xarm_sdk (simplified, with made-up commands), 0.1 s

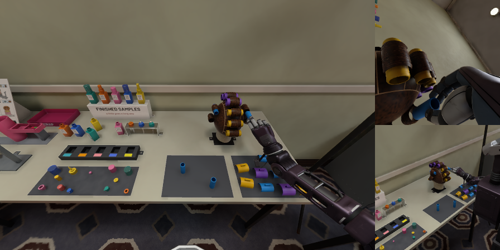R 563 -277 969, 100 0 0, 0 64 76, 15, tips 13 25 104, 20 52 105, 5 53 105, -8 35 47, -18 35 43. Base. Head 0 42. Camera 134 -4 1338, 74 0 -67, -1 -100 0
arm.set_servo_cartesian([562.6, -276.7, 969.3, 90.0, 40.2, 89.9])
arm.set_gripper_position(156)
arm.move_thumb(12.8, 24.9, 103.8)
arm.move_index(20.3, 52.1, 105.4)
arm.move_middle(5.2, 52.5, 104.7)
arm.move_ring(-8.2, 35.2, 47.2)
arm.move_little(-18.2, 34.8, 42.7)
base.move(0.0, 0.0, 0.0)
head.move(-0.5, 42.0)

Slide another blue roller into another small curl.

arm.set_servo_cartesian([572.9, -276.5, 968.8, 90.0, 40.3, 91.3])
arm.set_gripper_position(1)
arm.move_thumb(14.4, 38.6, 99.6)
arm.move_index(18.9, 44.6, 103.2)
arm.move_middle(5.0, 47.1, 102.4)
arm.move_ring(-8.3, 35.4, 47.1)
arm.move_little(-17.9, 34.9, 42.5)
base.move(0.0, 0.1, 0.0)
